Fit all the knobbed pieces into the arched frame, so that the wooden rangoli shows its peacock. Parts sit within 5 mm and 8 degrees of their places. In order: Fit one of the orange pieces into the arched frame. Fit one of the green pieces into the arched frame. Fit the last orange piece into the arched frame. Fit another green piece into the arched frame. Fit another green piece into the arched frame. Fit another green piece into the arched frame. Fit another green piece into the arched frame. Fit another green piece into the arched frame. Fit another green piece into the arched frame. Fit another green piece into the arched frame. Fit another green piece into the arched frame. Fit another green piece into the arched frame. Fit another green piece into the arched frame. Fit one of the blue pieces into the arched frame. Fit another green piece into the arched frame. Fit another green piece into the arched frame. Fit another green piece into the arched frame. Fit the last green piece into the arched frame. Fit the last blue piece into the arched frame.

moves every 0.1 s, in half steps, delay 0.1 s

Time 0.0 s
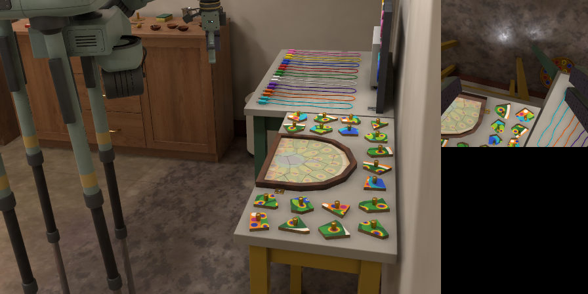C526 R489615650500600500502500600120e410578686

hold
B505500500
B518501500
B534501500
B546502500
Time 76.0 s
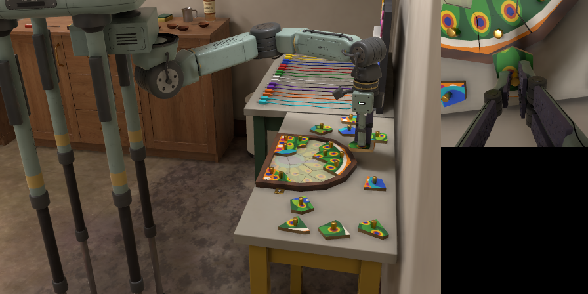C526 R586657573501600501551499586010e531603645

R403500434498554502500e502498498
R406500438498552502500e506498488
R412502440498548502500e507502486
R432510454500538502500
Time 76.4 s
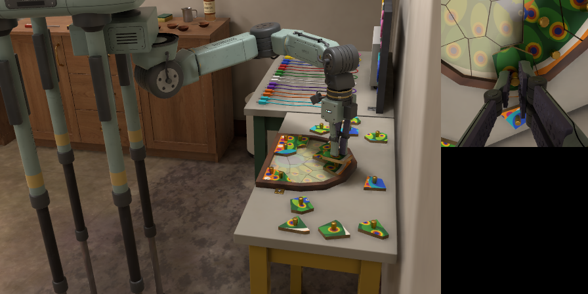C526 R568657562501600500576499565010e531602645

R456520469500524502500
R478526485500512502500
R493524495
R498516500
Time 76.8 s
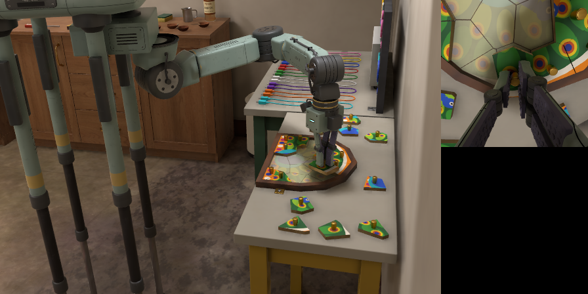C526 R560661556500600501586500552010e533604642

hold
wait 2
R500502500500502500500
R500504500500504500500
R500506500
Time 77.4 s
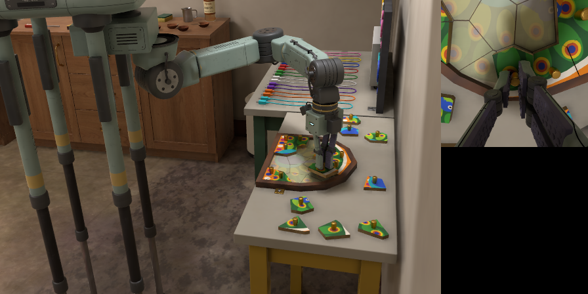C526 R560662556500600500586500551010e533605642

R500508500
R500510500
R502508500
R504508499
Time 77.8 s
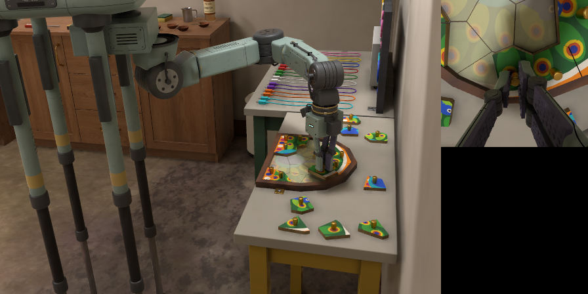C526 R560664556500600500586500550010e533606642

R504508499
R502506498
hold
hold
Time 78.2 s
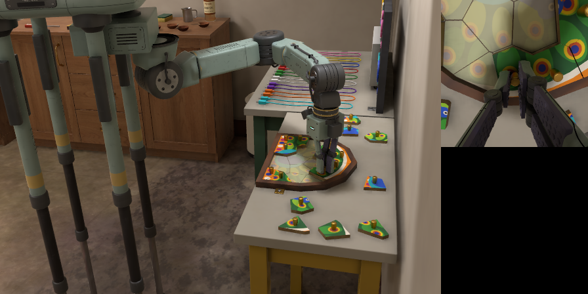C526 R560665556500600501586500550010e533607642

R502500498498502498514
hold
R500500498500500500500
hold
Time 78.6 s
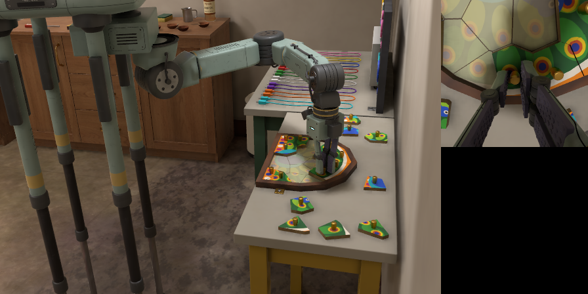C526 R561665556500600500587500550019e533607642

hold
hold
R500488502
R500466500e498476500
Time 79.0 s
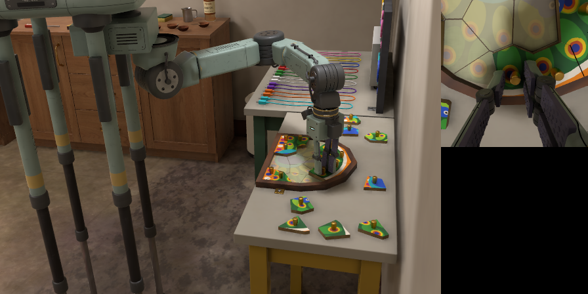C526 R560665556500600500587500550024e533607642

R496458491500498500500
R487466472500492500500
R475482444500484500500
R459494413500474500500e525486429
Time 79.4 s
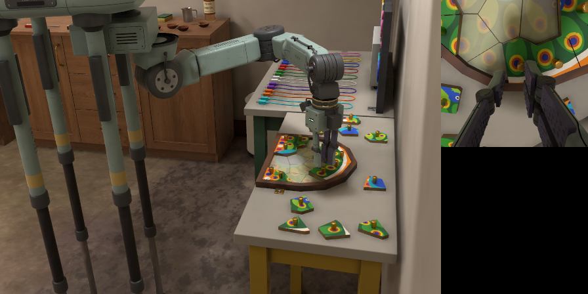C526 R559658552500600500585500553024e534603640

R448498391500468500500e528486407
R444500382500466500500e526490398
R444500380498466500500e520492391
R444500382498466500500e512490391
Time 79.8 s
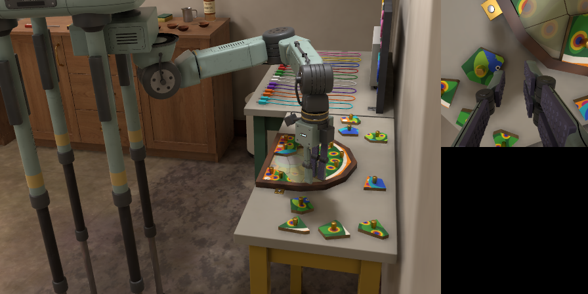C526 R548658529500600501570500571024e539600622

R445504383498466500500
R452510396500470500500
R460516417500476500500
R475518446498484498500
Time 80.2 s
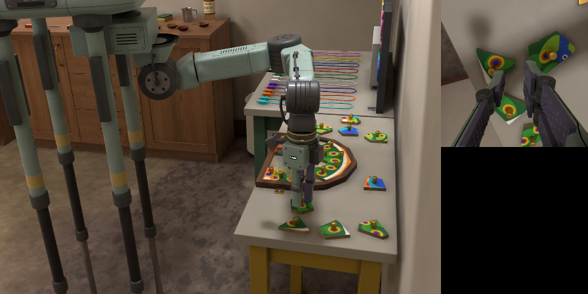C526 R537659506500600501552500585024e541600598

R488514474498492498500
hold
R500502498
hold
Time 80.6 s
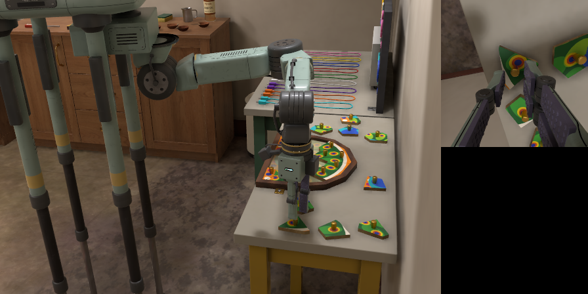C526 R534661501500600500547500588024e540601591

hold
R500514500e500500502
R500528500e502510498
R500532500e502514498
R500526500e500508502
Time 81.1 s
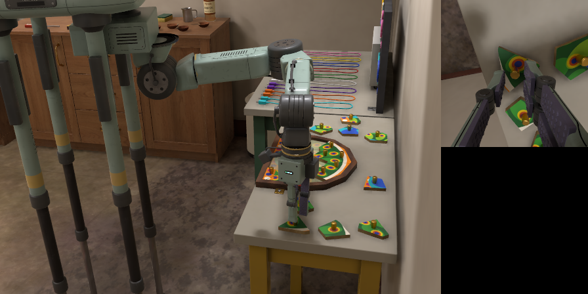C526 R535664501500600500547500588024e540602591

R500512500e500504502
R500502502
hold
hold
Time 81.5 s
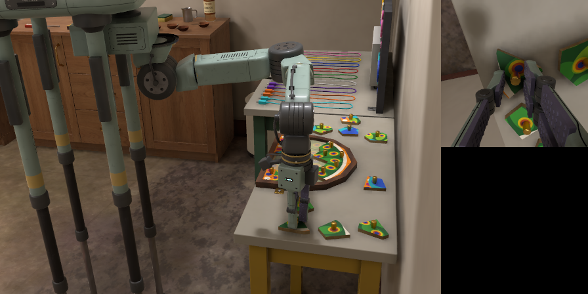C526 R534667501500600500548500588024e540604591

R500500498500500500476
hold
R500500500
hold
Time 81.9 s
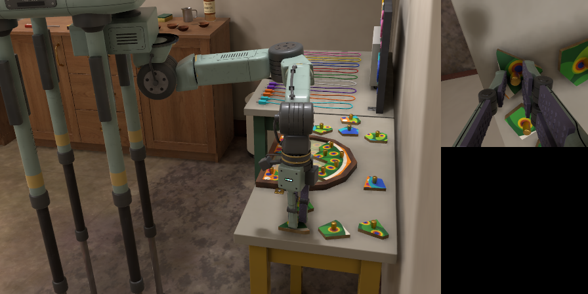C526 R534668501500600500547500588016e540604591

hold
hold
R500496500
R500474502
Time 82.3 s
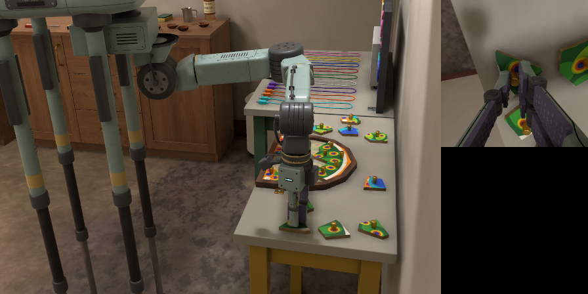C526 R534668501500600500547500588010e540604591

R502454508500498500500
R509448531500492500500
R520458559500486500500e502472561
R533476591500478502500e502482588
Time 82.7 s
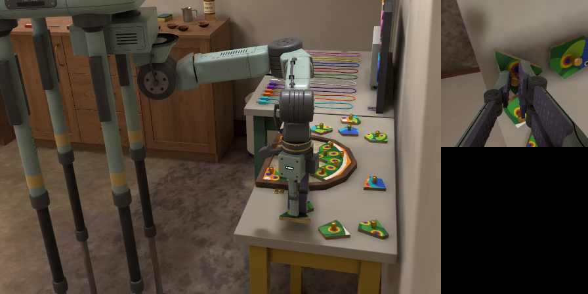C526 R535660503501600500545500589010e540600594

R541490616500472502500e497490613
R544500627500470502500e490498625
R542500628502470500500e481496621
R539500618502472500500e476500608
